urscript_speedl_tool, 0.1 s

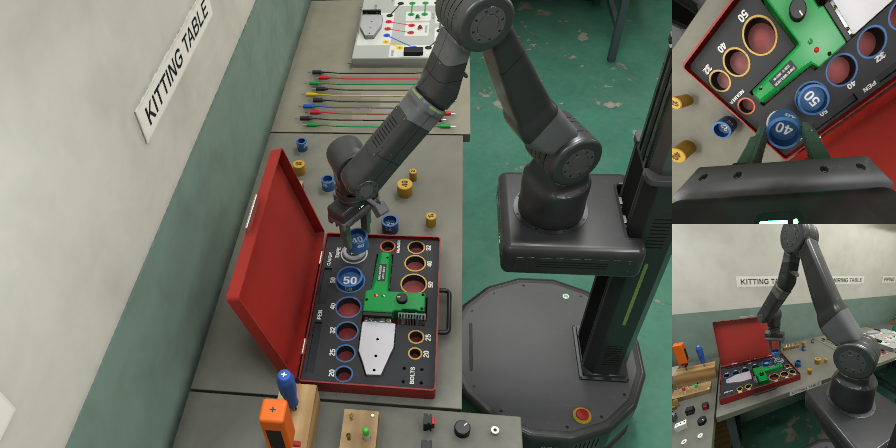R -52 1082 996, 0 100 1, -70 0 -71, 48. Base. Camera 1191, -7 72 69, 100 9 0

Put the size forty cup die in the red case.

speedl(in_tool([0.123, 0.196, 0.009, 0.00, 0.01, -0.23]), a=5)
rq_move(167)
set_base([0.000, 0.000, 0.00])
